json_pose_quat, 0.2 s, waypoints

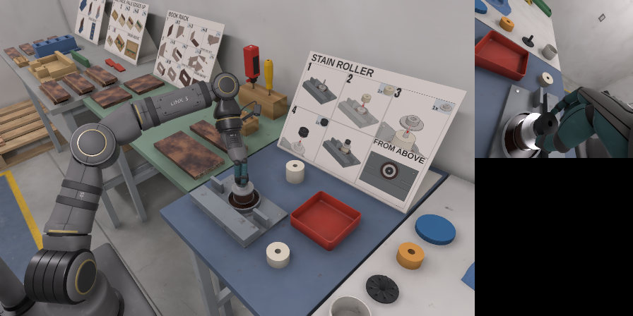R 488 -39 96, -1 0 -100, -53 -85 1, 25, tips 12 13 105, 13 65 105, 6 37 62. Base. Camera 119 -555 630, 46 65 -60, 77 -63 -9
{"arm": {"position": [0.488, -0.039, 0.096], "rotation": [0.002, 0.962, -0.273, -0.004], "gripper": 0.025, "thumb": [0.012, 0.013, 0.105], "index": [0.013, 0.065, 0.105], "middle": [0.006, 0.037, 0.062]}, "base": [0.000, 0.000, 0.000]}

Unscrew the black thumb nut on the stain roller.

{"arm": {"position": [0.489, -0.039, 0.095], "rotation": [-0.002, 0.963, -0.269, -0.002], "gripper": 0.018, "thumb": [0.013, 0.018, 0.105], "index": [0.013, 0.061, 0.105]}}
